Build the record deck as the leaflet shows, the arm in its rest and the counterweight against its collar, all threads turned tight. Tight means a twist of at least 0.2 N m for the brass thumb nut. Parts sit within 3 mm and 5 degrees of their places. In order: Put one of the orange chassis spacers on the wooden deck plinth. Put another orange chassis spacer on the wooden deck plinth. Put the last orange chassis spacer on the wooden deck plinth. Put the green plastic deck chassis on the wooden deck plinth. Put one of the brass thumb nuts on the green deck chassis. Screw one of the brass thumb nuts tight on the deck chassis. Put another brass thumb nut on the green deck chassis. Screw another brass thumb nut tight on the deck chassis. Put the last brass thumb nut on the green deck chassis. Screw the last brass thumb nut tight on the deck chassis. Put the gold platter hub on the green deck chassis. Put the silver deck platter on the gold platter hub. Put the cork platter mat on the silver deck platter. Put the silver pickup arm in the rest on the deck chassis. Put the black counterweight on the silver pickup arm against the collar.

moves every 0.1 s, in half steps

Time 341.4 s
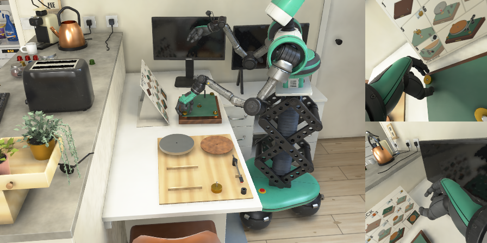C529 R508663803432564465454499589020t514523624i515571626m507544574r490540566l478539559e605699805 L497740708499600500597501523038t515480624i524427625m506427625r490460566l478461559e587709661

Lt500489500i500511500m500511500
Lt500497500i500501500m500501500
L500500500t501488497i499504499m500505498r500500498l501500499
Lt502475490i498509496m499511494r500500497l501500497
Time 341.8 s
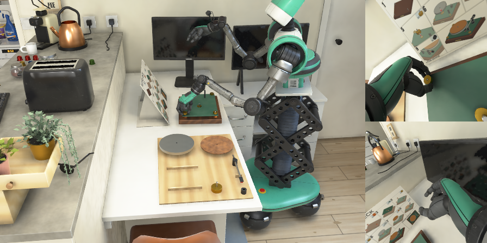C529 R508663803432564465454499589020t514523624i515571626m507544574r490540566l478539559e605699805 L497740708499600500597501523023t515472624i524434625m506434625r490460566l478461559e587709661

Lt504468486i498515495m499516493
Lr500500497
Lt503472489m500515494r500500497l501500498
Lt503470486i498516495m500517493l501500498
